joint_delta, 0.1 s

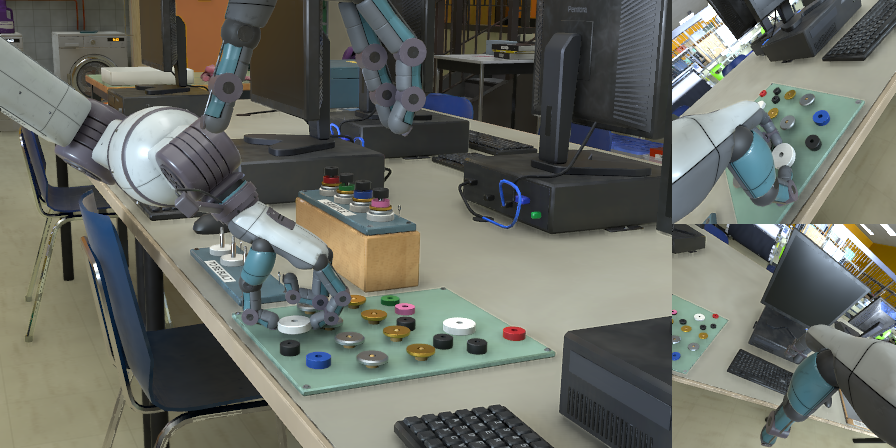R joints 83 90 -39 129 75 -72 41, 585 -420 342, 0 0 -100, 100 0 0, 119, tips 21 -14 152, 30 130 154, 6 130 155. L joints 76 35 -72 119 20 -79 62, 639 -6 11, 4 0 -100, -97 24 -4, 22, tips 24 -28 133, 25 -87 135, 9 -53 84. Torso joints 406. Base. Camera 459 -1159 428, 19 95 -23, 98 -20 1

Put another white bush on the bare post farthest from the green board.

L504501498501503498502485t500497499i500504499m500500497 B500500500
